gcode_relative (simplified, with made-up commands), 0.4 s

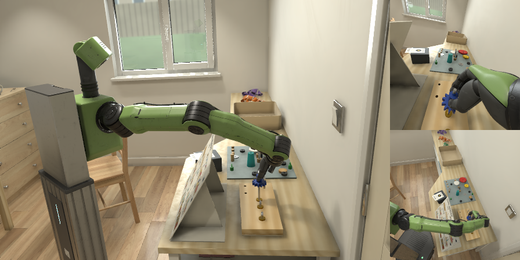R 415 -546 139, -12 37 -92, 92 39 3, 14, tips 15 32 124, 24 62 125, 6 61 125, -10 43 56. Base. Camera -541 -1222 737, 65 69 -32, 71 -70 -6

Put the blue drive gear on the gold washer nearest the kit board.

G91 G1 X0.0 Y0.0 Z-9.5 A-0.1 B0.0 C-2.0 S0.3
